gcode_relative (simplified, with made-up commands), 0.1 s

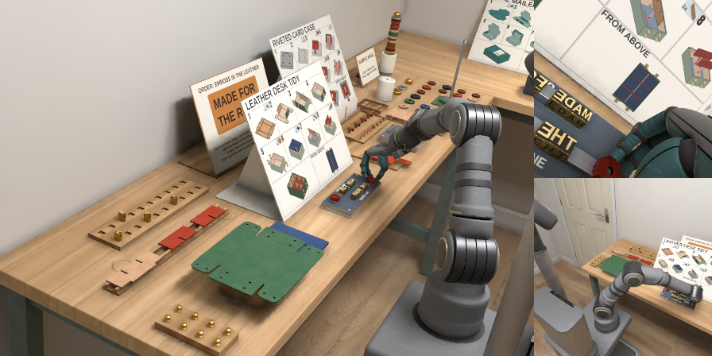R 392 -381 34, 0 0 -100, 97 -26 0, 12, tips 10 25 103, 18 54 104, 4 47 104. Base. Camera -93 1316 887, 37 -81 -46, -87 -47 12

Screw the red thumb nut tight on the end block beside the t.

G91 G1 X-2.2 Y-3.9 Z-0.1 A-0.1 B-0.1 C-0.2 S0.0
